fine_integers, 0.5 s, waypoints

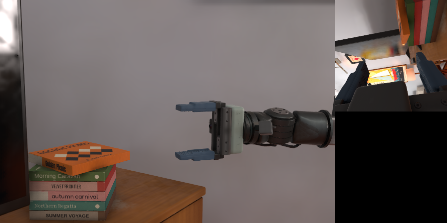R 568 691 143, 42 91 0, 0 0 -100, 85. Camera 76 1222 286, 70 -70 -14, -70 -71 1
56825,69097,14265,-15439,3380,-3392,8470

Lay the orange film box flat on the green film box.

done
